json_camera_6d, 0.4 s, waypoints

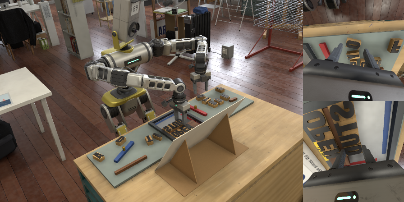R 154 103 1485, 10 85 51, -60 -35 72, 50. L 297 -64 1681, 10 86 50, 94 -25 25, 64. Base. Camera 904, -10 -86 -51
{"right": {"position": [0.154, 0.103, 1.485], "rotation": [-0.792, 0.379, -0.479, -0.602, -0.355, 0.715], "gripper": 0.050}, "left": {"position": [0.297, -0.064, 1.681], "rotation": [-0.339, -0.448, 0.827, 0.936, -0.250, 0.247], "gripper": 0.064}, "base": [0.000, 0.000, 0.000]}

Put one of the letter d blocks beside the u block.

{"right": {"position": [0.153, 0.106, 1.481], "rotation": [-0.784, 0.385, -0.487, -0.612, -0.349, 0.709], "gripper": 0.042}, "left": {"position": [0.297, -0.064, 1.681], "rotation": [-0.352, -0.445, 0.823, 0.931, -0.256, 0.260], "gripper": 0.064}, "base": [0.000, 0.000, -0.001]}
